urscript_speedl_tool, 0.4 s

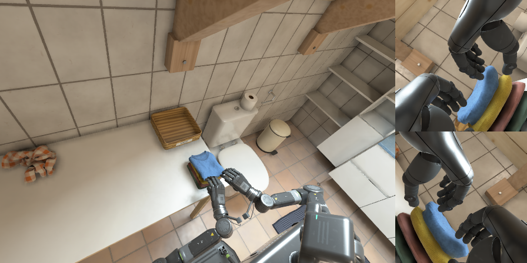R 360 898 445, -44 63 64, -68 -70 23, 32, tips 15 23 124, 21 71 126, 4 71 125, -13 72 122, -28 74 109. L 280 898 400, -33 64 70, -15 69 -70, 34, tips 15 -23 124, 21 -71 125, 4 -71 125, -13 -72 122, -28 -73 110. Base. Camera 994, 18 76 62, 97 -23 0

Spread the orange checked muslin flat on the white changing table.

speedl(in_tool([0.027, 0.021, -0.002, 0.08, 0.03, 0.03]), a=5) # right
rq_move(170) # right
set_thumb([0.000, 0.000, 0.000]) # right
set_index([0.000, 0.000, 0.000]) # right
set_middle([0.000, 0.000, 0.000]) # right
set_ring([0.000, 0.000, 0.000]) # right
set_little([0.000, 0.000, 0.000]) # right
speedl(in_tool([-0.028, 0.004, -0.007, -0.08, 0.03, -0.03]), a=5) # left
rq_move(165) # left
set_thumb([0.000, 0.000, 0.000]) # left
set_index([0.000, 0.000, 0.000]) # left
set_middle([0.000, 0.000, 0.000]) # left
set_ring([0.000, 0.000, 0.000]) # left
set_little([0.000, 0.000, 0.000]) # left
set_base([0.000, 0.000, 0.000])
